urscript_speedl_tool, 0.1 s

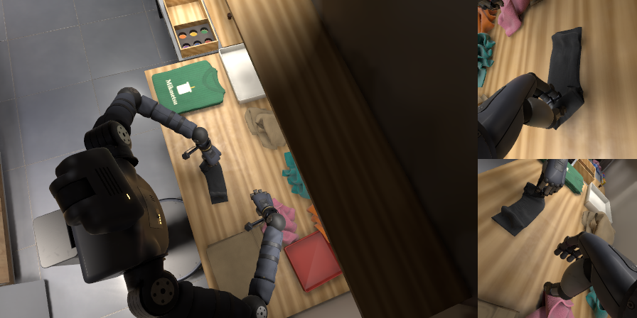R 169 1252 200, 0 100 1, -31 0 95, 55, tips 15 12 124, 21 81 125, 4 82 125, -12 82 122, -28 84 109. L -60 1325 428, -21 96 18, -73 -27 62, 0, tips 19 -43 122, 22 -60 127, 2 -55 125, -12 -50 122, -28 -52 110. Base. Camera 2136, 7 95 32, 100 -7 0

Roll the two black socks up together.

speedl(in_tool([0.000, 0.000, 0.000, 0.00, 0.00, 0.00]), a=5) # right
rq_move(108) # right
set_thumb([0.000, 0.000, 0.000]) # right
set_index([0.000, 0.000, 0.000]) # right
set_middle([0.000, 0.000, 0.000]) # right
set_ring([0.000, 0.000, 0.000]) # right
set_little([0.000, 0.000, 0.000]) # right
speedl(in_tool([0.004, -0.030, -0.017, -0.52, -0.09, 0.31]), a=5) # left
rq_move(255) # left
set_thumb([0.000, 0.000, 0.000]) # left
set_index([0.000, 0.000, 0.000]) # left
set_middle([0.000, 0.000, 0.000]) # left
set_ring([0.000, 0.000, 0.000]) # left
set_little([0.000, 0.000, 0.000]) # left
set_base([0.000, 0.000, 0.00])
